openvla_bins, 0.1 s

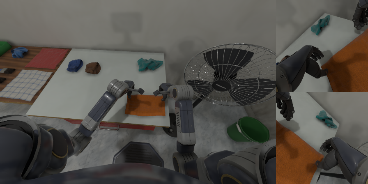R 157 22 674, -5 55 84, -7 -84 54, 46, tips 15 16 124, 21 77 125, 4 77 125, -13 78 122, -28 79 109. L -46 7 684, 5 55 83, -18 83 -53, 46, tips 15 -16 124, 21 -77 125, 4 -78 125, -13 -78 122, -28 -80 110. Base. Head 5 57. Camera 1431, 0 -54 -84

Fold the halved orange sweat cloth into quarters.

128 129 126 128 127 125 122 128 128 128 128 128 128 128 128 128 128 128 128 128 128 128 129 127 127 128 130 132 123 128 128 128 128 128 128 128 128 128 128 128 128 128 128 128 128 128 128 128 128
